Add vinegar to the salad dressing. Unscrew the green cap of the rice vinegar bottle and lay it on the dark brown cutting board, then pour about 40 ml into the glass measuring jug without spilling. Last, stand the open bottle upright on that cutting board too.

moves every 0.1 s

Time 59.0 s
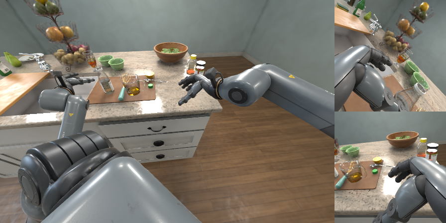C548 R519571339431571516515491599088t517494624i528599625m506599625r483599621e610550244 L393578377534527590594500465088t517506623i528401625m506401625r483401621e419611249

hold
hold
hold
hold
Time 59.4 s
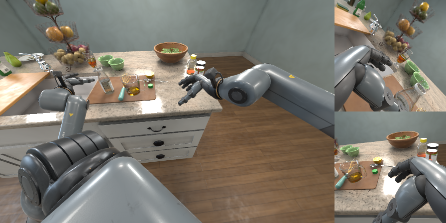C548 R519571339431571516515491599088t517494624i528599625m506599625r483599621e610550244 L393578377534527590594500465088t517506623i528401625m506401625r483401621e419611249

hold
hold
hold
hold
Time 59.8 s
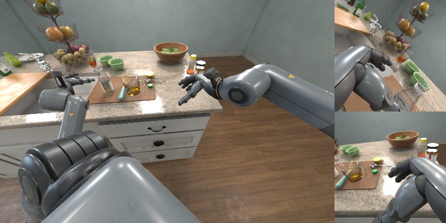C548 R519571339431571516515491599088t517494624i528599625m506599625r483599621e610550244 L393578377534527590594500465088t517506623i528401625m506401625r483401621e419611249

hold
hold
hold
hold
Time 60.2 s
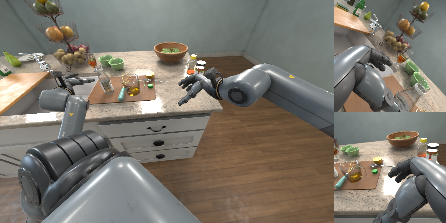C548 R519571339431571516515491599088t517494624i528599625m506599625r483599621e610550244 L393578377534527590594500465088t517506623i528401625m506401625r483401621e419611249

done
